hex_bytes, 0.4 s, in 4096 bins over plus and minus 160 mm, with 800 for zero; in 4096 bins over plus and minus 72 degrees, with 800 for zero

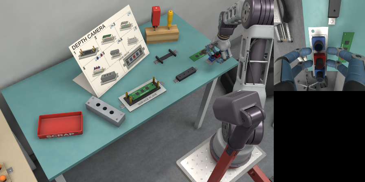R 427 1077 1073, 0 100 1, -62 -1 78, 35, tips 18 -26 130, 18 25 130, -18 25 130, -18 -25 129. Camera 1150, 0 79 62, 100 0 0

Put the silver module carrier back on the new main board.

C969017708057FF80ED6B800800800800800800800800800800800800
